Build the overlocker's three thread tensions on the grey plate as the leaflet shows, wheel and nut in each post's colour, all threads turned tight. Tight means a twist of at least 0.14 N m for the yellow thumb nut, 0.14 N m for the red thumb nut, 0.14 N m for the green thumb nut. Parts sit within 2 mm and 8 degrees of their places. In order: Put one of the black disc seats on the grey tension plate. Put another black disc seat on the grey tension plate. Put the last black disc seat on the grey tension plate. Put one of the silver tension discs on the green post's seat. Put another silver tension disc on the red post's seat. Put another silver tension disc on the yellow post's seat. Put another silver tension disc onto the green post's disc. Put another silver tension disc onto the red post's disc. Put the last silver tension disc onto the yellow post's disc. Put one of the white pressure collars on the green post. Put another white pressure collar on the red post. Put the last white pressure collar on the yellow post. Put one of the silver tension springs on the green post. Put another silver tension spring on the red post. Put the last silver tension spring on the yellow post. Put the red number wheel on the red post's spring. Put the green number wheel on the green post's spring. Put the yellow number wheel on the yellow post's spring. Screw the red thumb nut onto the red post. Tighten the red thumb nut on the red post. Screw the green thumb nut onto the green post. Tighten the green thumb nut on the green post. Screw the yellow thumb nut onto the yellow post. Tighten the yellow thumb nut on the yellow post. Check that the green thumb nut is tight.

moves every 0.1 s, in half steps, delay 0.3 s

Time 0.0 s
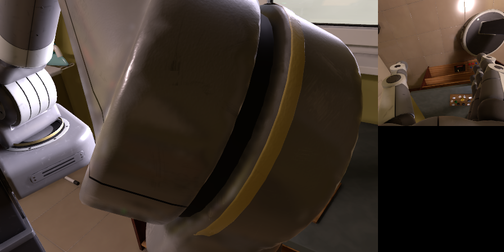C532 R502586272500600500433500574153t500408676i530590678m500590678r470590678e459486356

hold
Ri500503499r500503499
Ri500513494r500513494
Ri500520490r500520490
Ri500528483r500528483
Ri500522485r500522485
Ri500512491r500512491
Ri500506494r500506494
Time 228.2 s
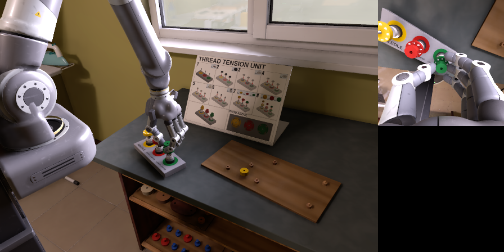C532 R471639449500600500584500445022t500477675i530516676m500522678r470517676e437478432

R500500500500616500500m500491498
R500500500500616500500
R500500500500616500500r500499500
R500500500500616500500
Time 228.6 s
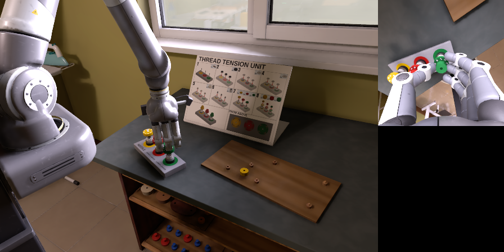C532 R471639449500600500510500401022t500477675i530516676m500522678r470517676e431480440

R500502500500616500500i500499500m500492497
R500500500500586500500t500503499m500496499
R500498500500544500500t500499500i500501500m500501500r500501500
R499498498500516500500t500498500i500503500m500502500r500503500
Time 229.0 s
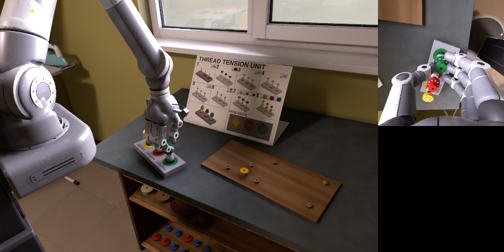C532 R471639449500600500429500430022t500477675i530516676m500522678r470516676e423484448

Rt500497500i500504500m500503500r500504500
Rt500496500i500505500m500504500r500505500
R502500499
R502500499500498500500i500505501m500502500r500504501
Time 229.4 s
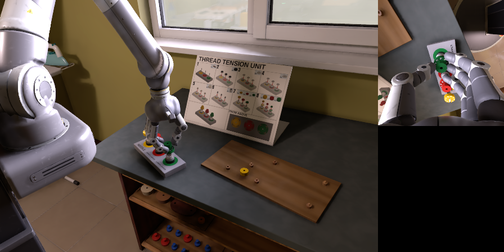C532 R471639449500600500406500466025t500476675i530516676m500523678r470517676e418486452

R500500500500464500500i500505501r500504501e515490484
R500498500500418500500t500499500i500505501r500505501
R502498499500390500500r500504501
R500500500500384500500i500502501
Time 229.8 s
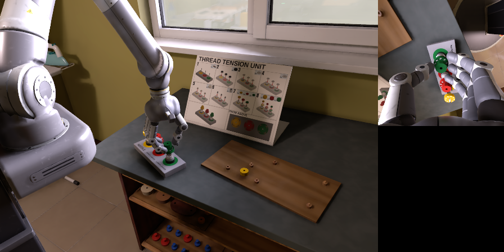C532 R471639449500600500406500465032t500472676i530521676m500527678r470521676e418486452

R498500501500384500500
R500500500500386500500
R500500500500386500500
R500500500500386500500
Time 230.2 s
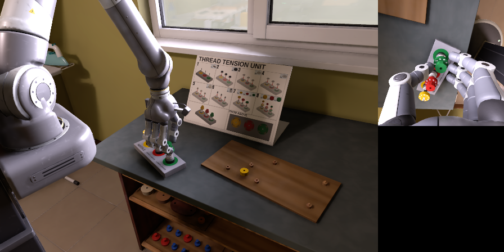C532 R471639449500600500454500411033t500471676i530526677m500527678r470526678e425482445

R500498500500384500500
R500498500500384500500
R500500500501386502500
R500500500501386502500
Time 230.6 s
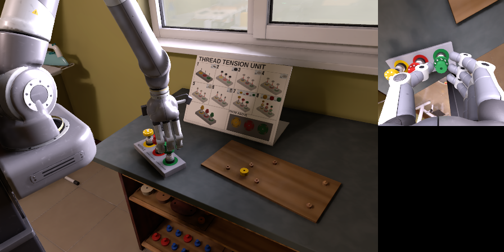C532 R471639449500600500540500408033t500471676i530527678m500527678r470526678e432479437

R502500499500386500500
R499500498500386500500
R499500498500386500500
R500500500500386500500
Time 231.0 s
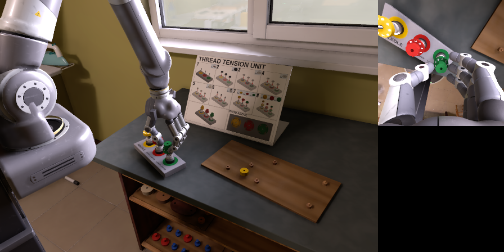C532 R471639449500600500596500473033t500471676i530527678m500527678r470526678e439478430

R500500500498386501500
R500500500498386501500
R500500500500386500500
R500500500500386500500
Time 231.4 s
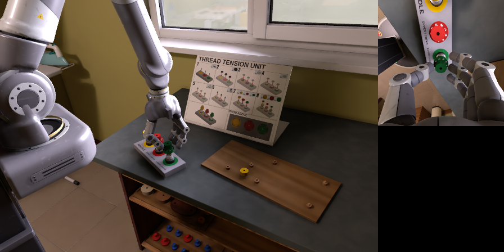C532 R471639449501600500582499557033t500471676i530527678m500527678r470526678e444477425

R500500500500386500500
R500500500501384502500
R500502497500384500500
R502500499500386500500
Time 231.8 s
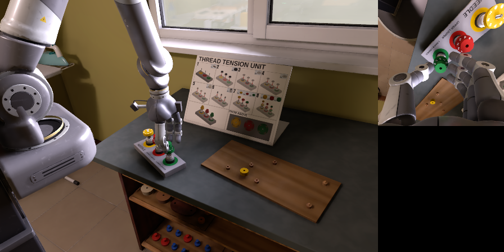C532 R471639449500600500509500600033t500471676i530527678m500527678r470526678e449478419

R498500501500386500500
R500500500500386500500
R500500500500386500500
R500500500500386500500t500501500i500498500m500498500r500499500
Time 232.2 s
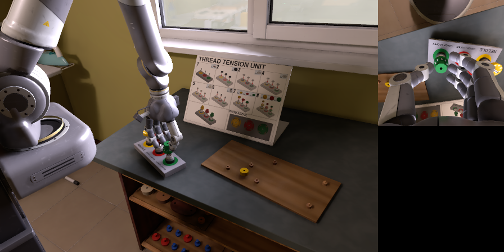C532 R471639449500600500428500570033t500471676i530527678m500527678r470526678e455479413

R500502500500386500500t500504500i500495500m500495500r500496500
R501502502500388500500i500495500m500495500
R503500500500420500500t500504500i500495500m500495500r500496500
R500500500500466500500t500504500m500499500r500496500
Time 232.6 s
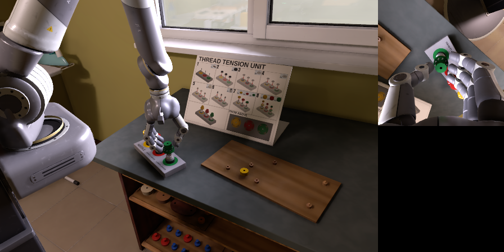C532 R471639449500600500401500490033t500471676i530526678m500527678r470526678e460481406

Rt500501500i500499500m500498499r500501500
R501500502500500500500t500504498i500499499m500496498r500499499
Rt500507497i500497499m500493498r500498499
Rt500508497r500497499
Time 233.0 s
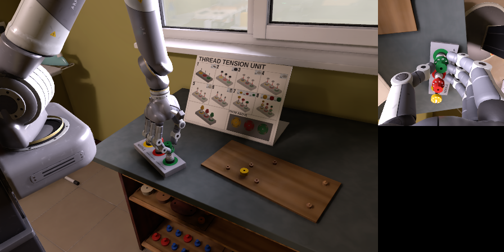C532 R471639449500600500423500436026t500475676i530521678m500524679r470522678e464483402

R500500500500528500500i500497499m500492498r500497500
R499498498500572500500
R499498498500600500500r500498500
R499500498500610500500t500507498i500499500m500491498
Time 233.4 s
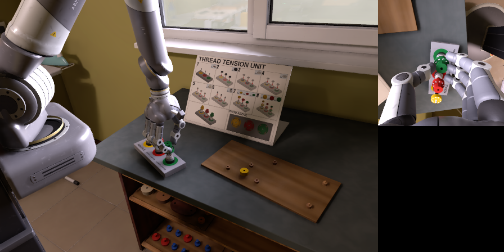C532 R471639450500600500423500436024t500477675i530518677m500524678r470520677e465483402

R499500498500614500500
R499498498500616500500i500499500
R499498498500616500500t500508498
R499500498500616500500i500499500
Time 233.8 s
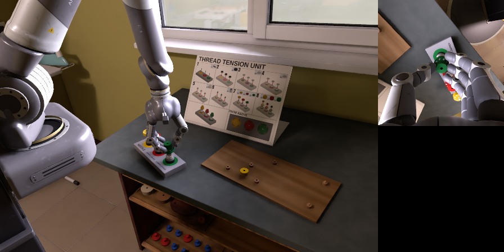C532 R471639449500600500400500498024t500477675i530517677m500524678r470518677e460481407

R497500500500618500500r500499500
R497500500498618501500
R498500501498616501500
R498500501500616500500
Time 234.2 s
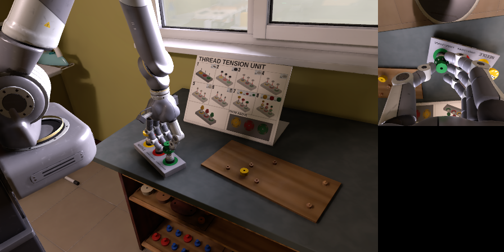C532 R471639449500600501435500576023t500477675i530516677m500524679r470518677e455479413

R498500501499618498500
R498500501500618500500
R498500501500616500500
R500500503500616500500
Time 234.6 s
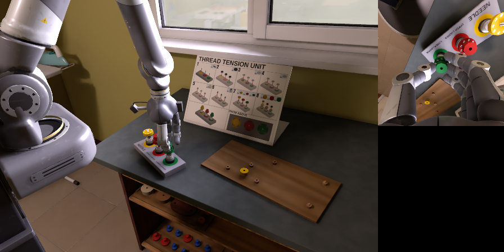C532 R471639449500600500519500598023t500477675i530515677m500523679r470517677e449478419

R500500503500616500500
R500500503500616500500
R500500503500616500500
R501500502500618500500
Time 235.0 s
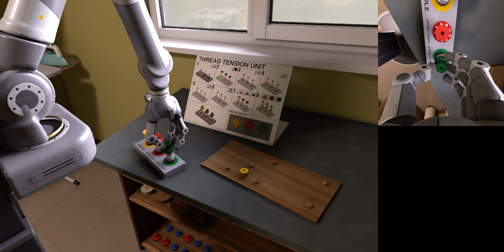C532 R471639449500600500589500546023t500477675i530515677m500524679r470517677e444478425

R501500502500618500500
R501500502500616500500e476506528
R501500502500616500500
R503500500500616500500
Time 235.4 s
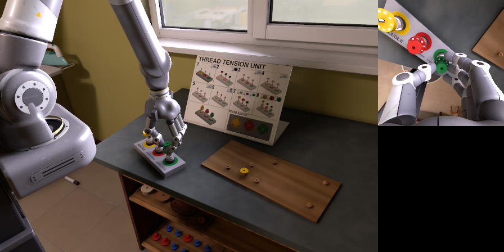C532 R471639449500600500591500459023t500477675i530515677m500524679r470517677e438478431

R503500500498616501500
R502500499498616501500
R502500499499618498500
R502500499499618498500
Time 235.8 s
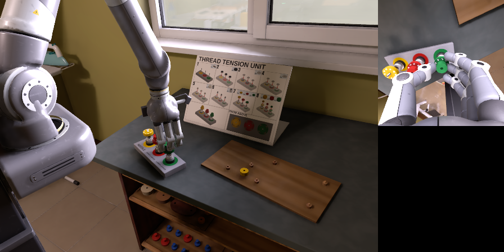C532 R471639450500600500525500403023t500477675i530515677m500524679r470517677e432480438

R500500497500616500500t500507498i500499500m500490497e467518533
R500500497500616500500
R500500497500602500500t500504499m500494498
R499500498500560500500t500501500i500501500m500499500
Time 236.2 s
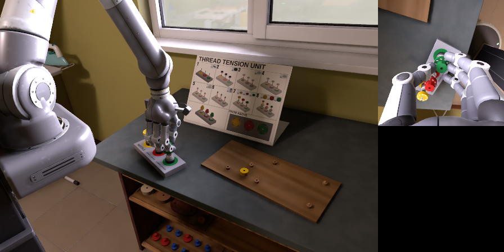C532 R471639450500600500440500420023t500477675i530515677m500524679r470517677e424483447

R497500500500524500500t500499500i500502500m500501500r500501500
Rt500498500i500504500m500503500r500503500
Rt500497500i500505500m500504500r500505500
R499500498t500495499i500508500r500507500
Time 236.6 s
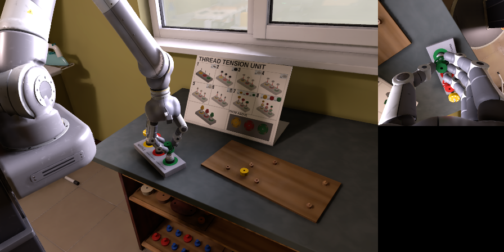C532 R471639449500600500402500478024t500477676i530515677m500524679r470517677e418487453

Rt500495500i500508501r500507501
Rt500497500m500500499
R500500500500496500500t500499500i500504501m500499499r500503501
R500498500500460500500
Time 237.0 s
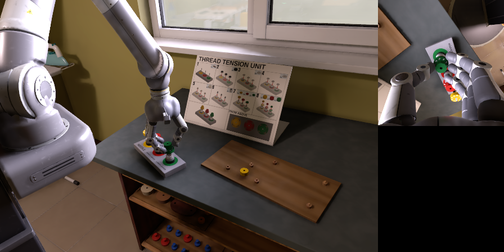C532 R471639449500600500402500481031t500473676i530520677m500528679r470521677e417487454

R500498500500416500500
R502498499500392500500r500501500
R502500499500386500500
R500500500500386500500
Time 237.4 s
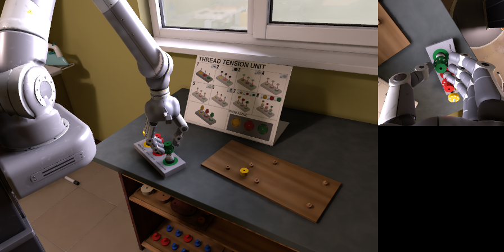C532 R471639449500600500405500469033t500471676i530526678m500527678r470526678e418487452

R500498500500386500500
R500498500500386500500
R500500500500386500500
R500500500501386502500
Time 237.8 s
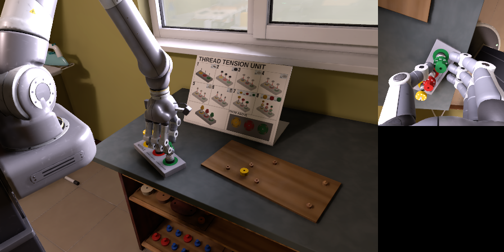C532 R471639449500600500461500408033t500471676i530527678m500527678r470527678e426482444

R500500500501386502500
R500500500500388500500
R500500500500388500500
R500500500500386500500
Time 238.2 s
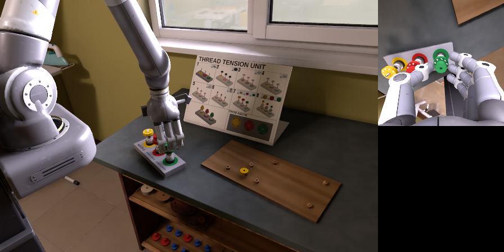C532 R471639449500600500546500411033t500471676i530527678m500527678r470527678e433479437

R500500500501386502500
R500500500501386502500
R502500499500388500500
R499500498500388500500
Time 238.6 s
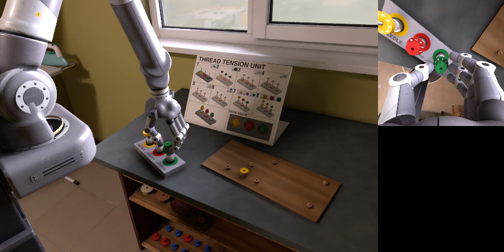C532 R471639449501600500598499478033t500471676i530527678m500527678r470527678e439478431

R499500498500386500500
R500500500500386500500
R500500500500386500500
R500500500500388500500
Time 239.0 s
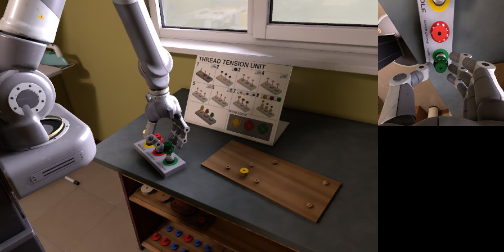C532 R471639449500600500580500560033t500471676i530527678m500527678r470527678e444478425

R500500500498388501500
R500500500498386501500
R500500500500386500500
R500500500500386500500
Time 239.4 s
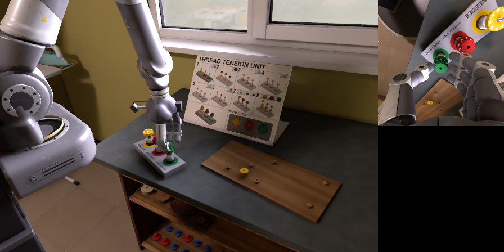C532 R471639449500600500504500600033t500471676i530527678m500527678r470527678e450478419

R500500500500388500500
R500500500501388502500
R500500500500386500500
R502500499500388500500
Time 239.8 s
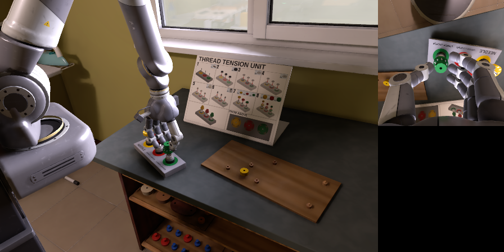C532 R471639449500600500426500567033t500471676i530527678m500527678r470527678e455479413

R500502500500390500500t500501500i500499500m500498500r500499500
R501500502500392500500t500504500i500496500m500495500r500495500
R500500500500392500500m500495500
R500500500500422500500t500504500i500496500m500495500r500495500
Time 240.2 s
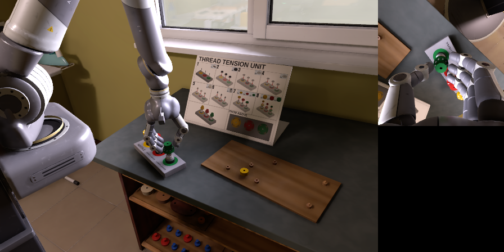C532 R471639449500600500401500487033t500471676i530527678m500527678r470527678e461481406

R501500502500466500500t500504500i500496500m500496500r500496500
Rt500501500i500501500m500499499r500501500
Rt500503499i500500499m500497499r500499500
Rt500505498i500499499m500495498r500498499
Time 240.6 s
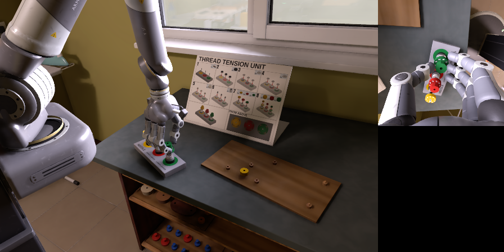C532 R471639449500600500436500424026t500474676i530523678m500523678r470522678e465484401

R500500500500528500500t500506498i500497499m500494498r500497499
R502500499500572500500t500507498i500497500m500493498r500497499
R502500499500600500500t500507498i500497500m500492498r500497499e485490516
R499500498500610500500
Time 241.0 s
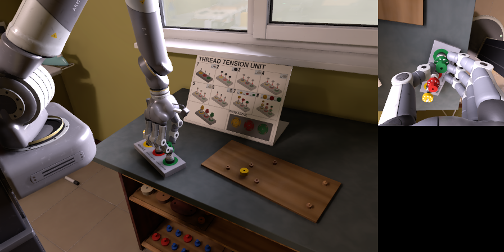C532 R471639449500600500436500423024t500477675i530521677m500524678r470520678e466484401

R499500498500612500500i500498500m500491498r500498500
R499500498500614500500
R499500498500618500500t500507498r500499500
R499500498500618500500i500499500r500499500
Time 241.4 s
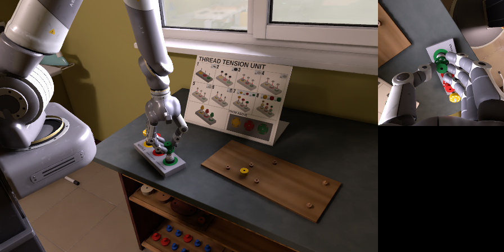C532 R472639449500600500401500487022t500478675i530518677m500523678r470517677e462482405

R500500500500618500500
R498500501500616500500r500499500
R498500501500616500500
R498500501500618500500
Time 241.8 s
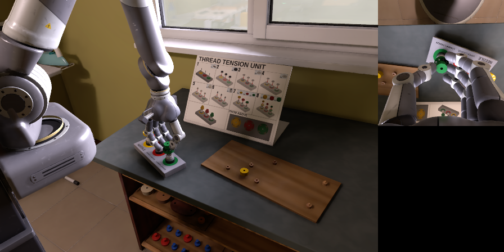C532 R471639449500600500428500570022t500478675i530517677m500523678r470516677e457480411

R498500501500618500500
R498500501500616500500
R498500501500616500500
R500502500498616501500
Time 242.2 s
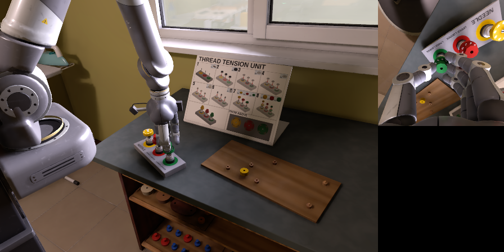C532 R471639449500600501510500600022t500478675i530517677m500523678r470516677e451478417

R501502502498616501500
R501500502500618500500
R501500502499618498500
R500500500499618498500t500507498
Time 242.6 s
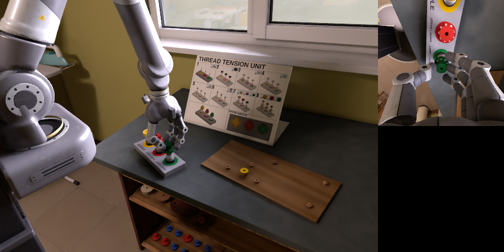C532 R471639449500600500584500555022t500478675i530517677m500523678r470516677e446478423

R501502502500616500500
R501502502500616500500
R500500500500616500500
R500500500500616500500
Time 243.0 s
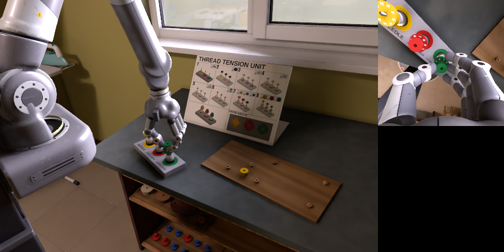C532 R471639449500600500595500468022t500478675i530517677m500523679r470516677e440478430

R502502499500616500500
R502502499500616500500t500505498
R502500499500618500500m500492498r500501500
R502500499500616500500
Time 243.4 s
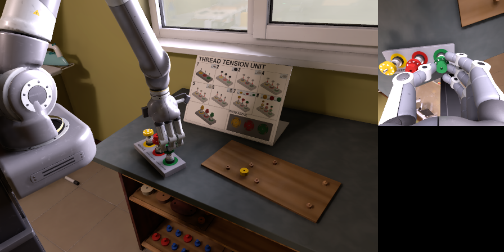C532 R471639450500600500535500406022t500478675i530517677m500523679r470516677e434479436

R500502500498616501500
R500502500498616501500e463520538
R500500500499600498500t500504499m500495499
R499500498499560498500t500501500m500499500
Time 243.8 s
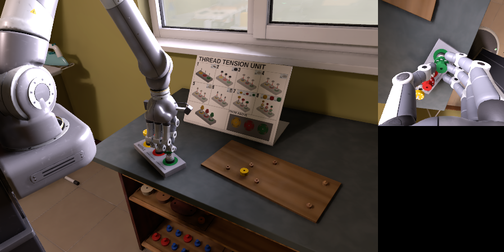C532 R471639449500600500448500414022t500478675i530517677m500523679r470516677e427482444

R499500498500524500500t500499500i500501500m500501500r500501500
R499500498500506500500t500497500i500503500m500503500r500503500
Rt500496500i500505500m500504500r500504500
Rt500495500i500507501m500504500r500507501
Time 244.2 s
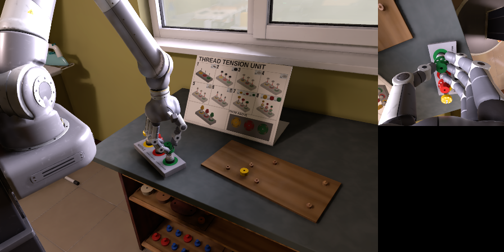C532 R471639449500600500409500459023t500477676i530517677m500523679r470516677e420486451

Rt500495500i500506501m500502499r500507501
Rt500497500i500505501r500506501
R500500500500482500500t500499500
R500500500500438500500i500502500
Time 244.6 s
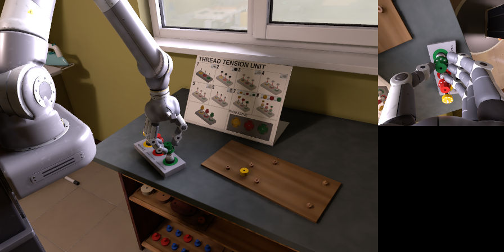C532 R471639449500600500408500460031t500473676i530522677m500527679r470522677e419486451

R500498500500400500500
R502498499500388500500i500501500r500501500
R500500500500386500500
R500500500501386502500
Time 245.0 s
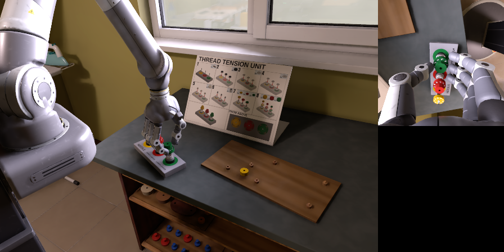C532 R471639449500600500425500434033t500471676i530526678m500527678r470526678e421485449

R500498500501386502500
R500498500500388500500
R500500500500388500500
R500500500500386500500
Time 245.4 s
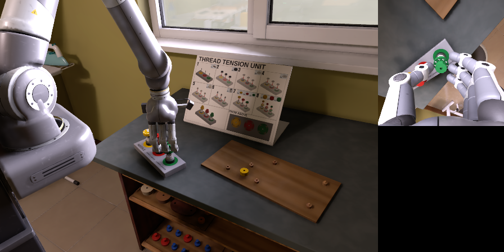C532 R471639449500600500503500400033t500471676i530526678m500527678r470527678e429481441

R500500500500386500500
R500500500500388500500
R500500500500388500500
R500500500500386500500
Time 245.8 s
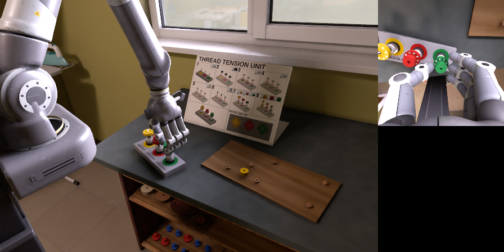C532 R471639449500600500578500438033t500471676i530526678m500527678r470527678e436479434

R499500498498386501500
R499500498498388501500
R500500500501388502500
R502500499501388502500
